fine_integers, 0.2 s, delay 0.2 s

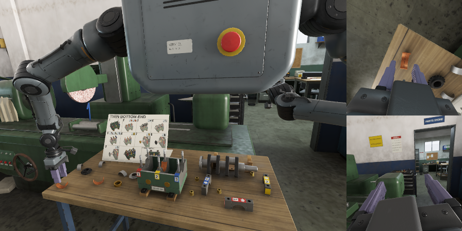R 526 -207 1280, 97 14 21, 12 -99 11, 94. L 115 730 861, 0 0 -100, 95 30 0, 40. Base. Camera -451 -59 1370, 91 30 -28, 30 -95 -5
52592,-20740,128034,-19440,-2557,-24236,9400,11526,73007,86119,-18534,-25329,-21,4048,0,0,0

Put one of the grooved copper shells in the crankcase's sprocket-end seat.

52590,-20714,128014,-19437,-2553,-24236,9400,11647,73295,85388,-18377,-25347,-87,4048,2,3,2
